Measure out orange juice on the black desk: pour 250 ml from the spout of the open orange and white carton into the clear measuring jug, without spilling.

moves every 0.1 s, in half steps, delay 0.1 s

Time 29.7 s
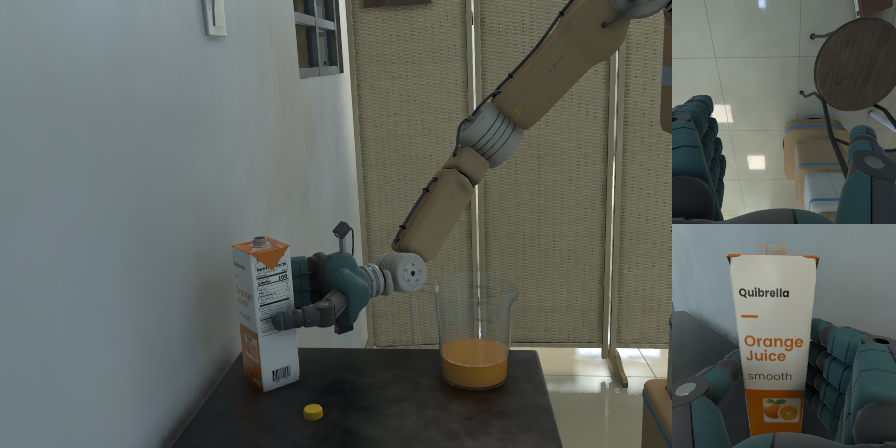C514 R467592483417498444444499583061t500446680i543533683m514533683r486533683l457533683e573539559 L721572355501600500402501519157t500597680i543407683m514407683r486407683l457407683e745524433

Rt500506500i500498500m500498500r500498500l500498500
Rt500499500i500501500m500501500r500501500l500501500
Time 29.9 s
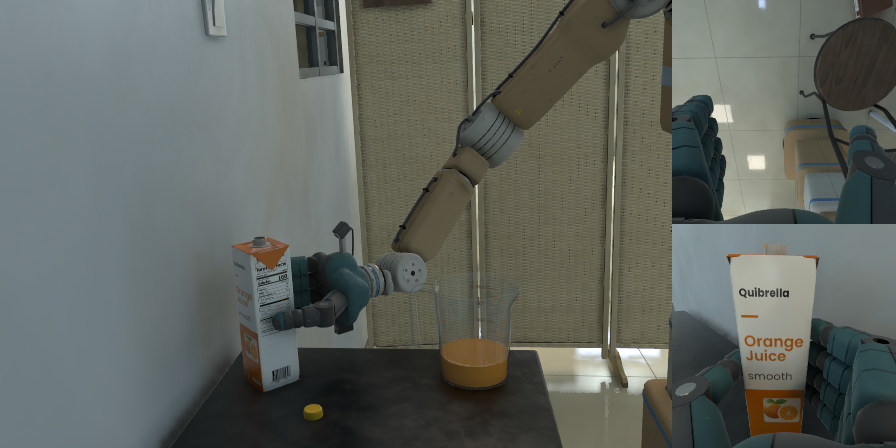C514 R467592483417498444444500583063t500446680i543534683m514534683r486534683l457534683e573539559 L721572355501600500402501519157t500597680i543407683m514407683r486407683l457407683e745524433

hold
Rt500498500i500501500m500501500r500501500l500501500
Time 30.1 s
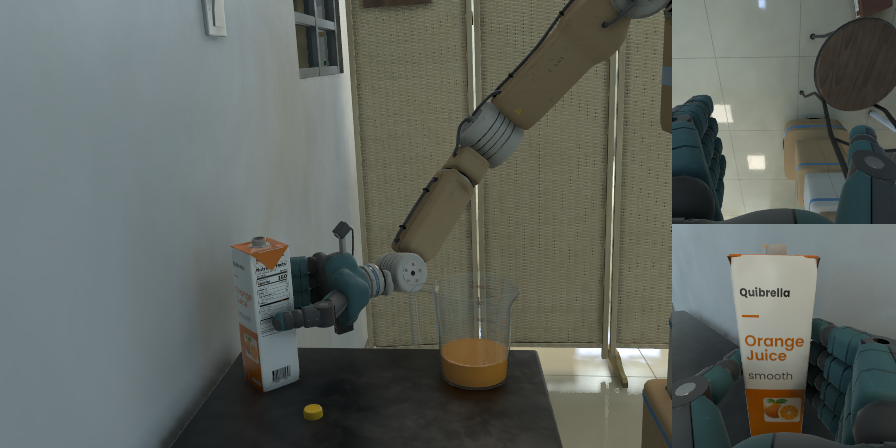C514 R467592483417498444444500583065t500444680i543535683m514535683r486535683l457535683e573539559 L721572355501600500402501519157t500597680i543407683m514407683r486407683l457407683e745524433

Rt500498500i500502500m500502500r500502500l500502500
Rt500495500i500505500m500505500r500505500l500505500
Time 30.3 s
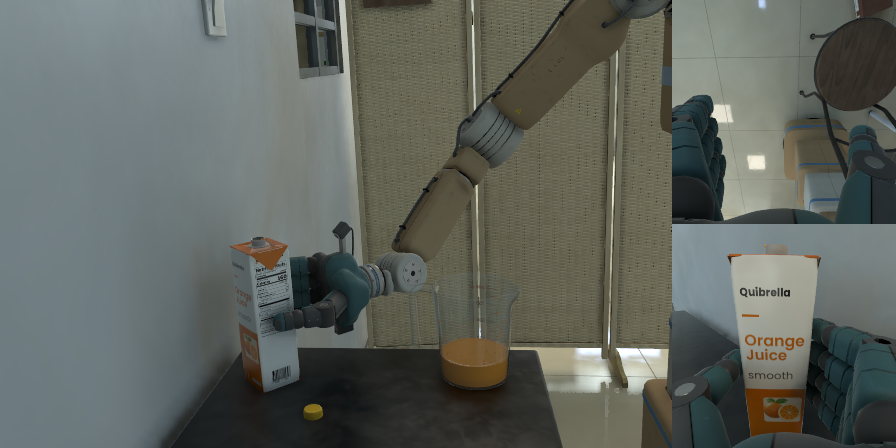C514 R467592483417498444444500583067t500443680i543536684m514536684r486536684l457536684e573539559 L721572355501600500402501518157t500597680i543407683m514407683r486407683l457407683e745524433

R504494502t500489500i500515500m500515500r500515500l500517500
Rt500488500i500521500m500521500r500521500l500520500
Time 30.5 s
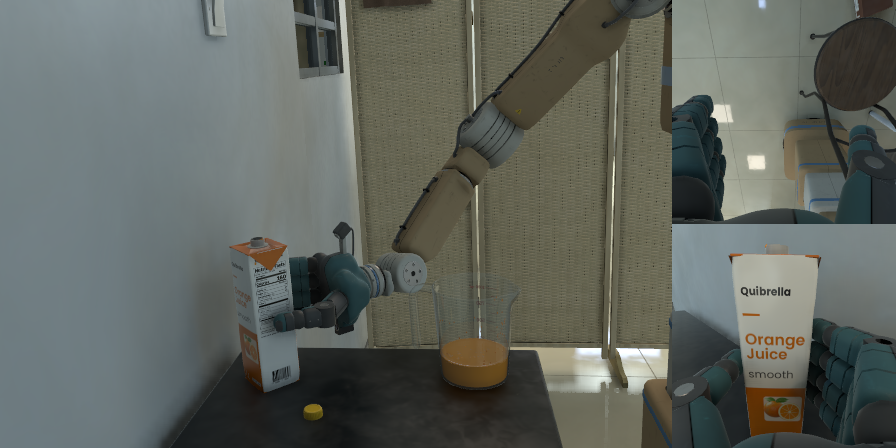C514 R468592483417498444444500583074t500441680i543540684m514540684r486540684l457540684e573539559 L721572355501600500402501518157t500597680i543407683m514407683r486407683l457407683e745524433

Rt500492500i500517500m500517500r500517500
Rt500497500
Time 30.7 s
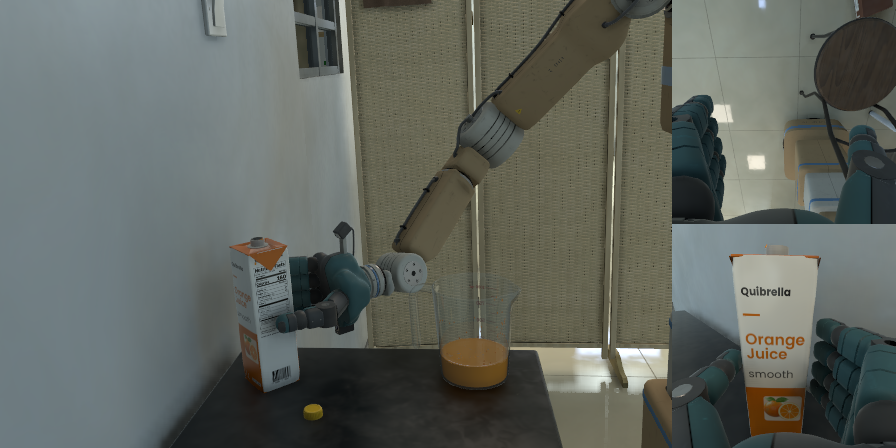C514 R468592483417498444444499583095t500434680i543555684m514555684r486555684l457555684e573539559 L721572355501600500402501518157t500597680i543407683m514407683r486407683l457407683e745524433

Rt500502500
Rt500499500i500505500m500505500r500505500l500505500
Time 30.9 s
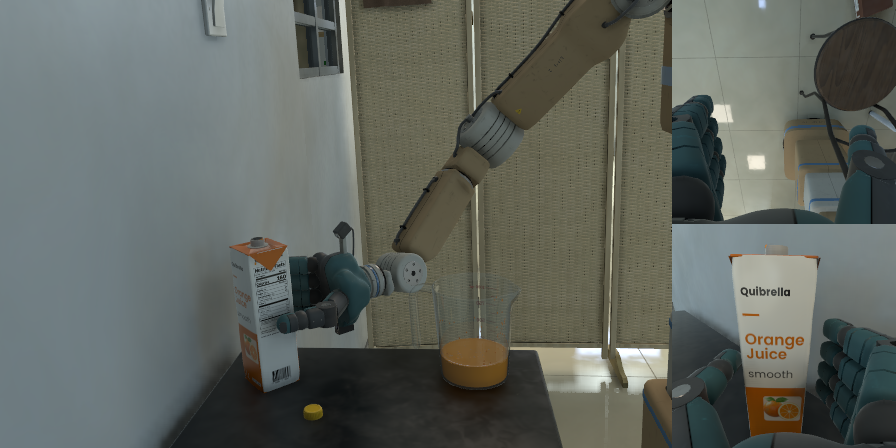C514 R468592483417498444444499583097t500434680i543557684m514557684r486557684l457557684e573539559 L721572355501600500402501518157t500597680i543407683m514407683r486407683l457407683e745524433

R508496505500500498500t500494500i500510500m500510500r500510500l500510500
R515500509t500488500i500515500m500515500r500515500l500515500
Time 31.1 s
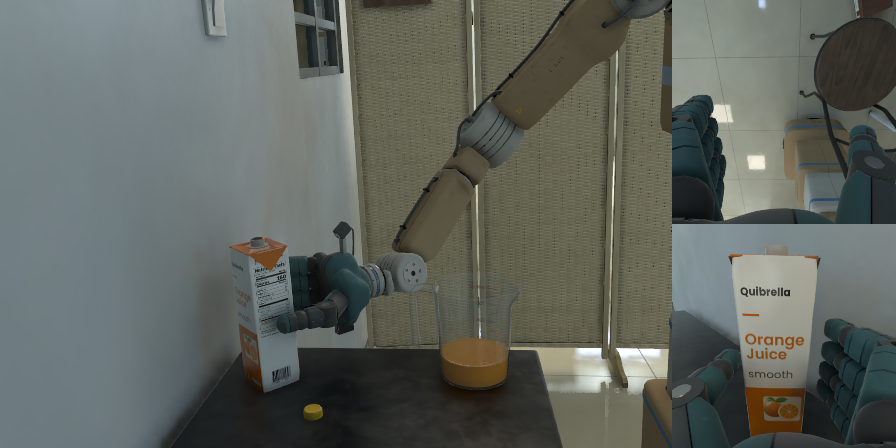C514 R468592483417499444444500583101t500433680i543560684m514560684r486560684l457560684e573539560 L721572355501600500402501518157t500597680i543407683m514407683r486407683l457407683e745524433

R525498518500500498500t500488500i500514500m500514500r500514500l500514500
R534494525t500492500
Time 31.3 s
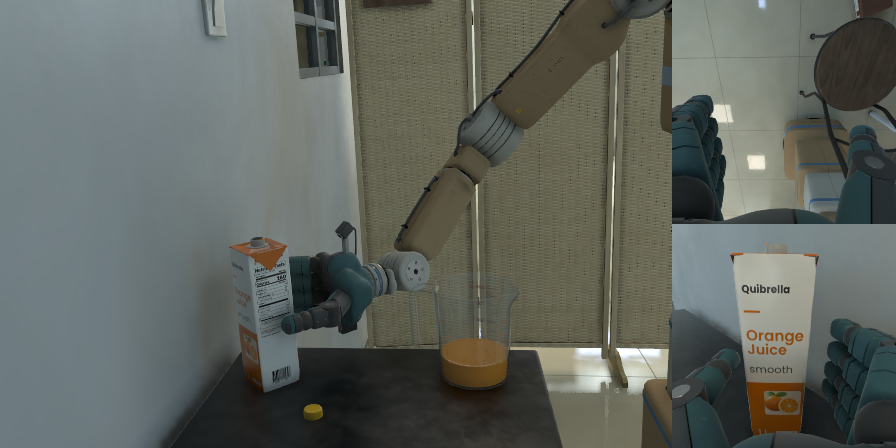C514 R470593485417500444444500583117t500427680i543570684m514570684r486570684l457570684e574538563 L721572355501600500402501519157t500597680i543407683m514407683r486407683l457407683e745524433

R547492532
R557490537t500499500
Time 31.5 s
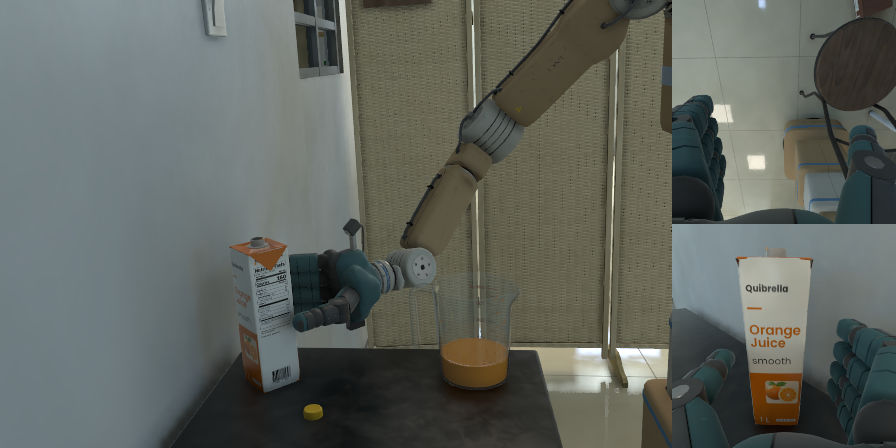C514 R475592488417500444444500583124t500424680i543573684m514573684r486573684l457573684e576537568 L721572355501600500402501519157t500597680i543407683m514407683r486407683l457407683e745524433

R561488541
R561486541
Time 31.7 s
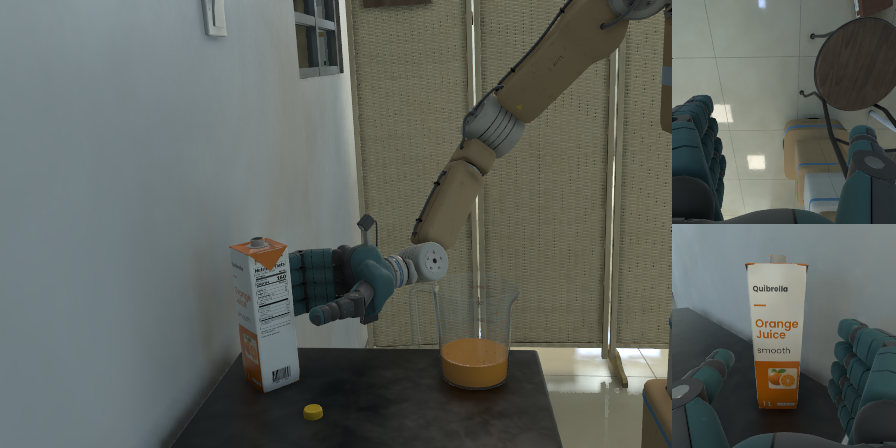C514 R481592493417500444444500583124t500423680i543574684m514574684r486574684l457574684e579535575 L721572355501600500402501518157t500597680i543407683m514407683r486407683l457407683e745524433

R553484537
R542484528
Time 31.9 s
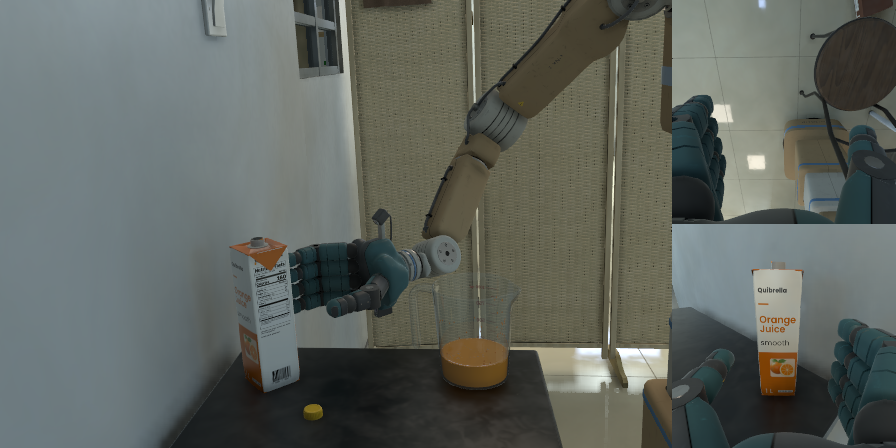C514 R487590497417500444444500583124t500423680i543574684m514574684r486574684l457574684e582533581 L721572355501600500402501518157t500597680i543407683m514407683r486407683l457407683e745524433

R529486518
R519490512
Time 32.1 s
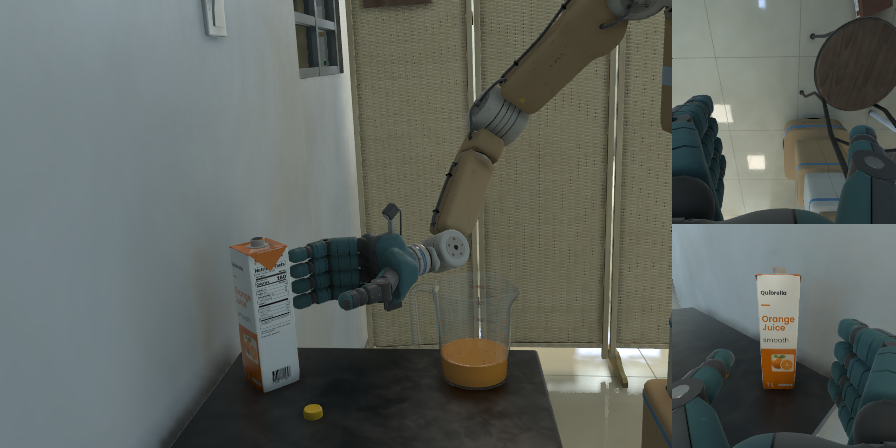C514 R491589499417500444444500583124t500423680i543574684m514574684r486574684l457574684e583532584 L721572355501600500402501518157t500597680i543407683m514407683r486407683l457407683e744524433

R509494507
hold
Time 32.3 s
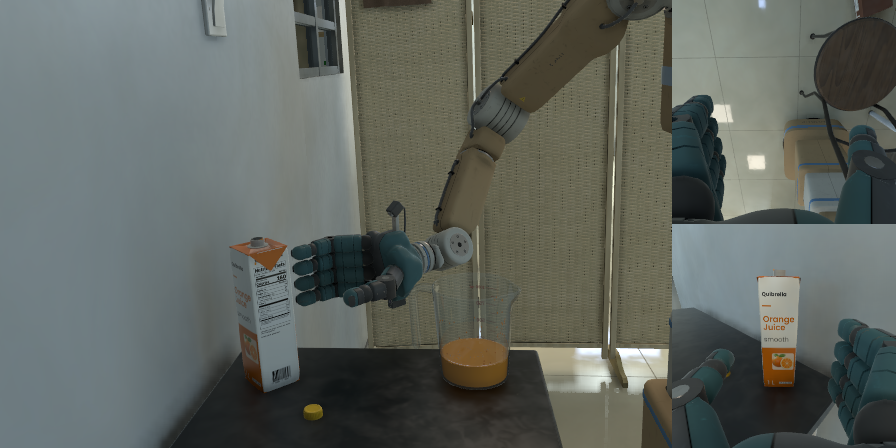C514 R492589500417500444444500583124t500423680i543574684m514574684r486574684l457574684e584531585 L721572355501600500402501519157t500597680i543407683m514407683r486407683l457407683e744524433

hold
R502494500
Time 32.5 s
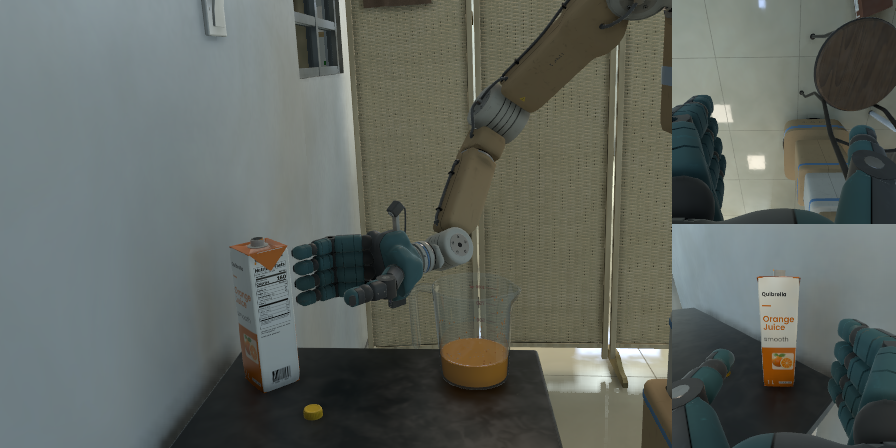C514 R492589500417500444444500583124t500423680i543574684m514574684r486574684l457574684e584532585 L721572355501600500402501519157t500597680i543407683m514407683r486407683l457407683e744524433

hold
hold
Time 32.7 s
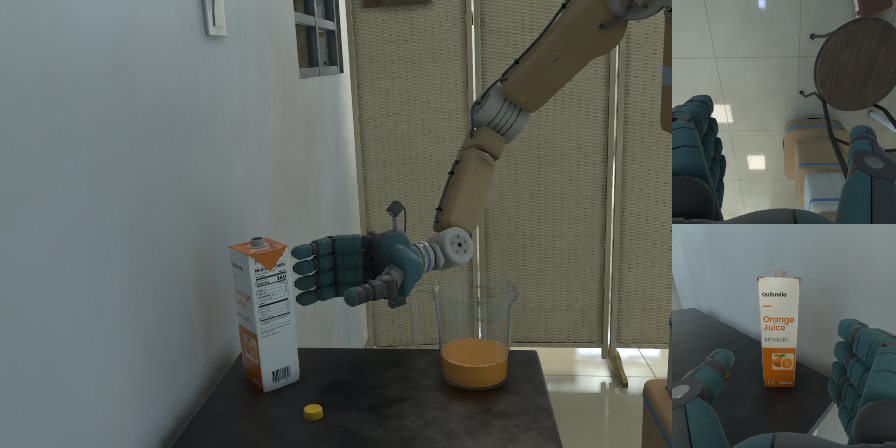C514 R492589500417500444444500583124t500423680i543574684m514574684r486574684l457574684e584531585 L721572355501600500402501519157t500597680i543407683m514407683r486407683l457407683e744524433

R502496502
hold
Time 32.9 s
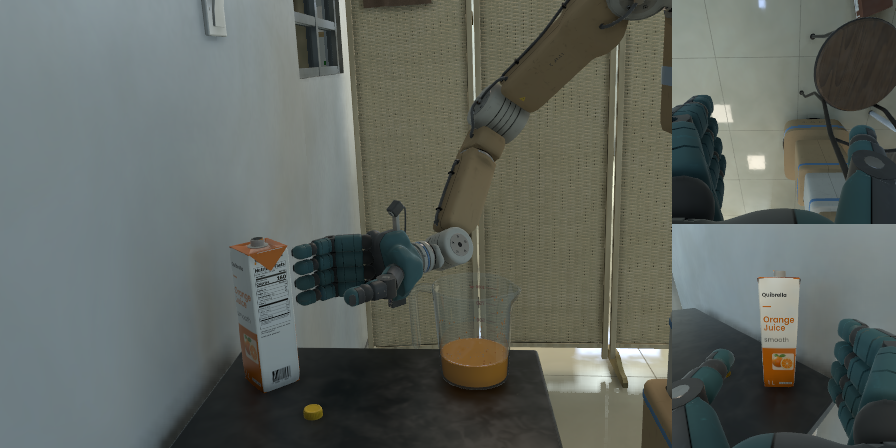C514 R492589500418500443443500582124t500423680i543574684m514574684r486574684l457574684e584531585 L721572355501600500402501518157t500597680i543407683m514407683r486407683l457407683e744524433

hold
hold
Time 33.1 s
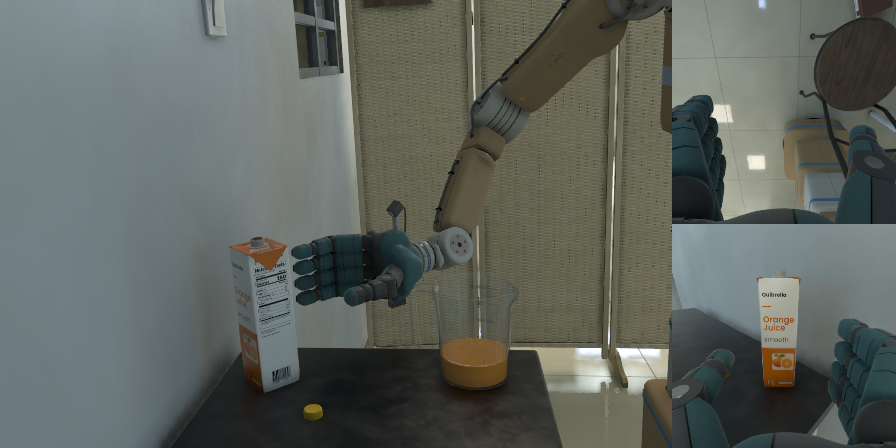C514 R492589500418500443443500582124t500423680i543574684m514574684r486574684l457574684e584531585 L721572355501600500402501518157t500597680i543407683m514407683r486407683l457407683e744524433

hold
hold
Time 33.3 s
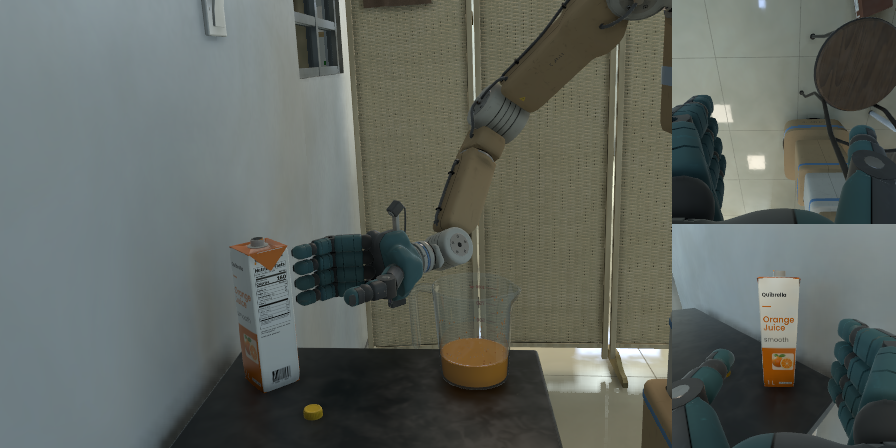C514 R492589500418500443443500582124t500423680i543574684m514574684r486574684l457574684e584531585 L721572355501600500402501518157t500597680i543407683m514407683r486407683l457407683e744524433

hold
hold
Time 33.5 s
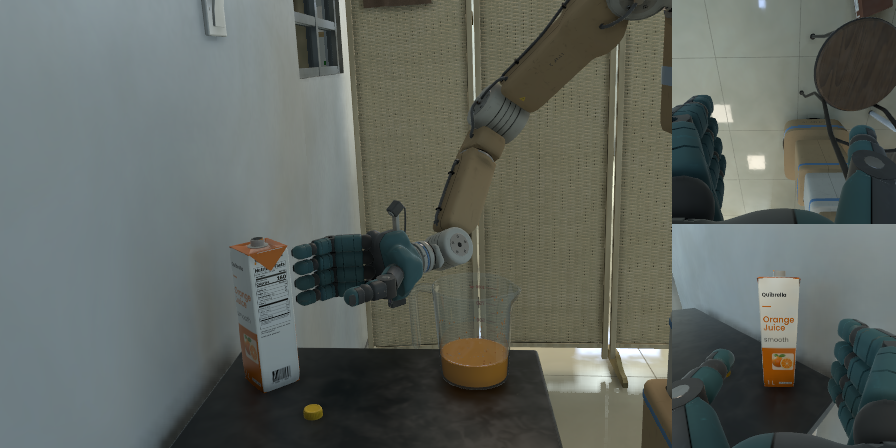C514 R492589500418500443443500582124t500423680i543574684m514574684r486574684l457574684e584531585 L721572355501600500402501518157t500597680i543407683m514407683r486407683l457407683e744524433

hold
hold
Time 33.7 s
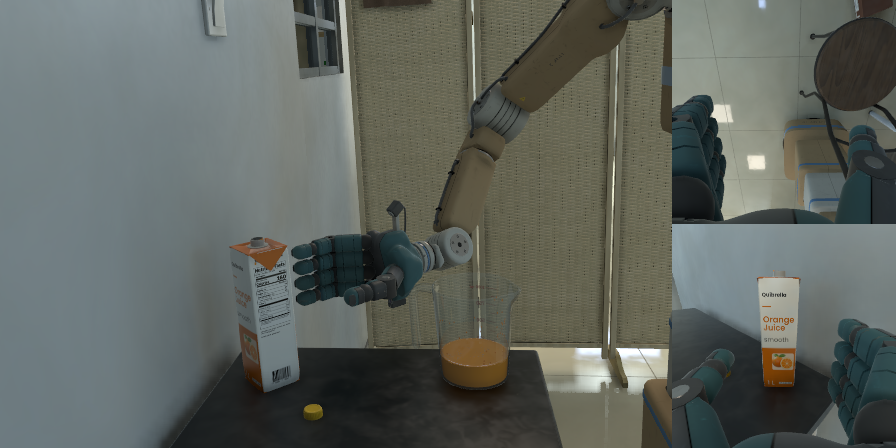C514 R492589500418500443443500582124t500423680i543574684m514574684r486574684l457574684e584531585 L721572355501600500402501518157t500597680i543407683m514407683r486407683l457407683e744524433

done
